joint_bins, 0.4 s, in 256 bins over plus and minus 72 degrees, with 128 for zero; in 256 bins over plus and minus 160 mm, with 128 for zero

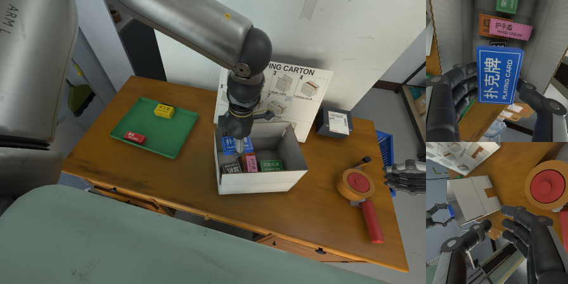R joints 77 87 -90 90 -60 47 -158, 459 -423 203, 16 75 -64, -13 -62 -77, 15, tips 0 -18 145, 23 15 146, 0 15 147, -23 15 146. L joints 116 14 -117 114 -62 15 -149, 435 33 212, -1 1 -100, -92 -38 0, 53, tips 0 36 145, 23 -35 147, 0 -35 146, -23 -35 146. Torso joints 773. Base. Head 15 57. Camera 121 14 701, 52 15 -84, 26 -96 0

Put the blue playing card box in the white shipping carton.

128 128 128 128 129 128 128 30 128 128 128 128 128 128 128 128 128 128 128 128 107 122 118 119 136 109 117 77 128 128 128 128 128 128 128 128 128 128 128 128 129 128 128 128 128 128
